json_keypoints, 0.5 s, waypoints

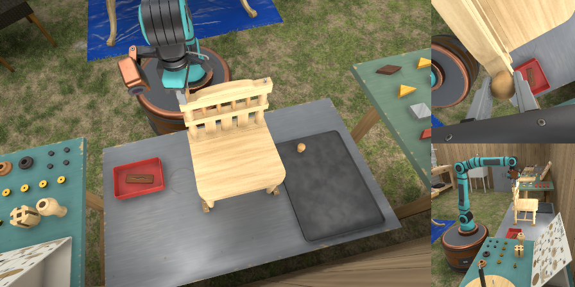R 265 -593 428, 0 0 -100, 11 -99 0, 29. Base. Camera 460 -1000 970, -13 45 -88, 98 18 -6
{"arm": {"points": [264.4, -592.9, 547.7, 261.9, -568.4, 427.7, 267.1, -617.1, 427.6]}, "base": [0.0, 0.0, 0.000]}

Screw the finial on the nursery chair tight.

{"arm": {"points": [264.3, -593.5, 547.3, 261.7, -560.3, 427.4, 266.8, -626.1, 427.2]}, "base": [0.1, 0.0, 0.000]}
